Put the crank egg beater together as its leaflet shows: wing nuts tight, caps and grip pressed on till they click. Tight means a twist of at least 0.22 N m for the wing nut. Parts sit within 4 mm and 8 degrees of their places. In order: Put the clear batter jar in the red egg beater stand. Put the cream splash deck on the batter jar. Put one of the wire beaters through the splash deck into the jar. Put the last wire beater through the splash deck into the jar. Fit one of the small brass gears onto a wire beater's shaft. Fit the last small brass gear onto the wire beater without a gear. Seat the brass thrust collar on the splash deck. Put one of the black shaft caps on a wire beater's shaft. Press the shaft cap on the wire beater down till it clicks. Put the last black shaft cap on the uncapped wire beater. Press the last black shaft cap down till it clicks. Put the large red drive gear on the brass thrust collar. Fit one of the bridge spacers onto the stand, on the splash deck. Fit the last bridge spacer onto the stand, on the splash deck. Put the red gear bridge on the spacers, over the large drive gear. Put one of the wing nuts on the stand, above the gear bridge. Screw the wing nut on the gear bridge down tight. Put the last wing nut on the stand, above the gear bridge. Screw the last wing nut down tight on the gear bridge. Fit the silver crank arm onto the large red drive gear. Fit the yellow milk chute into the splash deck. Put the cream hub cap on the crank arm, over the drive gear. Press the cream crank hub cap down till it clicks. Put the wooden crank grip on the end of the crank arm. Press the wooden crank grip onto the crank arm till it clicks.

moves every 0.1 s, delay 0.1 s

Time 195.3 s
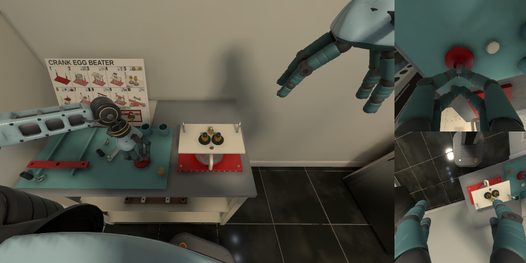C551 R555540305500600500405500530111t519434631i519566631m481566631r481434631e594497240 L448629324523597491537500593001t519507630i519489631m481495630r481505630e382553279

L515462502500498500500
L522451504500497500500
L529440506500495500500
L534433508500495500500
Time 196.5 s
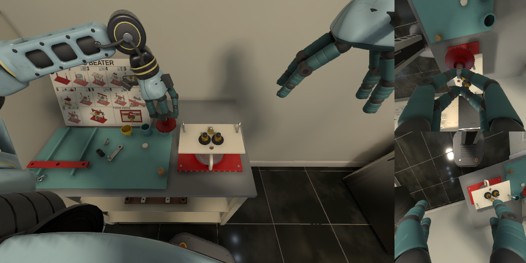C551 R555541305500600500405500530111t519434631i519566631m481566631r481434631e594497240 L482580333525597496519499598001t519507630i519489631m481495630r481505630e398538300

L580498517502488499500e567480535
L578506516502488499500e566487529
L565518513502489498500
L550529510502492498500
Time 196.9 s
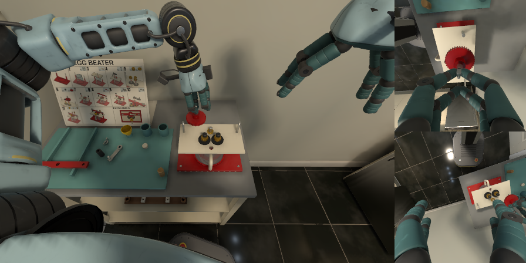C552 R554540305500600500405500530111t519434631i519566631m481566631r481434631e593497240 L506580338524597500506498600001t519507630i519489631m481495630r481505630e418531312

L530532506
L515530503502497499500
L505521501
hold
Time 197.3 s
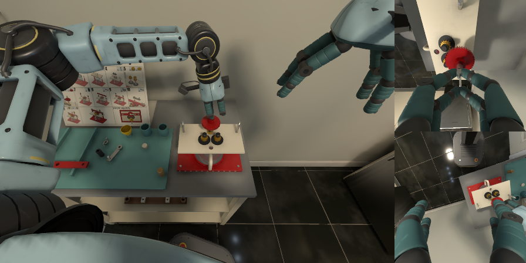C552 R554540305500600500405500530111t519434631i519566631m481566631r481434631e593497239 L516589341525597503501497600001t519507630i519489631m481495630r481505630e429533316

hold
hold
hold
hold
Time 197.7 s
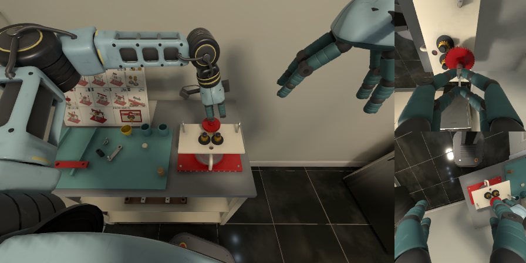C552 R554540305500600500405500530111t519434631i519566631m481566631r481434631e593497239 L516591341526597503500496600001t519507630i519489631m481495630r481505630e429534317

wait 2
L499499498
L498499498
hold
L499499499
hold
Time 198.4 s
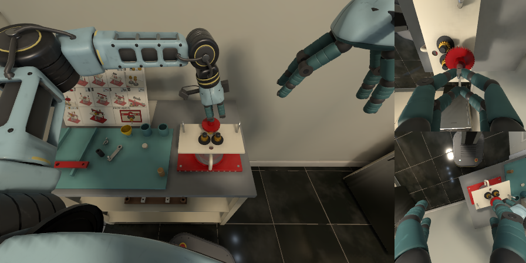C552 R554540305500600500405500530111t519434631i519566631m481566631r481434631e593497239 L516591341526597503500496600001t519507630i519489631m481495630r481505630e429534317

hold
L501503499498500501500
L502506500497500501500
L502509500
L501510501
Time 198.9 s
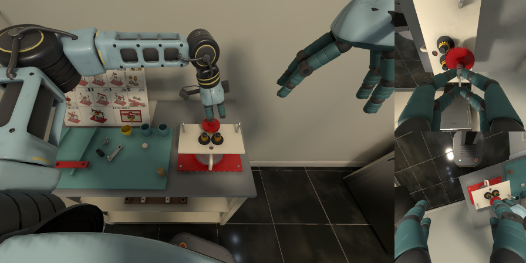C552 R554540305500600500405500530111t519434631i519566631m481566631r481434631e593497240 L516592341525597502500498600001t519507630i519489631m481495630r481505630e430534317

L500515500
L500518499
L500515499
hold
